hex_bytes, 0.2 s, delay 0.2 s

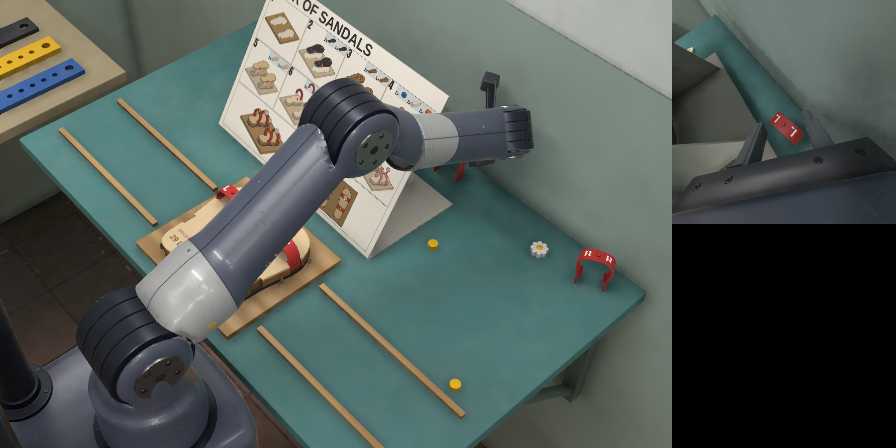R 205 1089 1162, -21 71 68, 95 0 30, 53. Base. Camera 1176, 0 75 67, 100 0 0

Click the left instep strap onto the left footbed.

79E803874800800800851800800800
